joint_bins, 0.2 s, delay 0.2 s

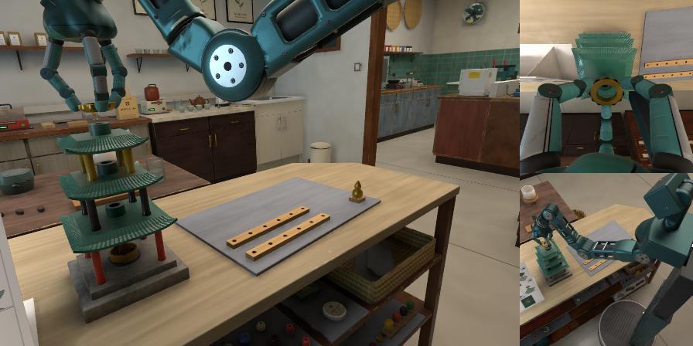R joints -4 52 91 18 -107 163, 614 68 330, -1 -1 -100, -85 -52 1, 48, tips 0 -32 152, 28 16 152, -29 17 152. Torso joints 758. Base. Camera 164 429 360, 40 -87 -30, -91 -40 -4

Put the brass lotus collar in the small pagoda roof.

128 128 127 128 129 128 58 128 128 128 128 128 128 128 128 128 128 128 128 128
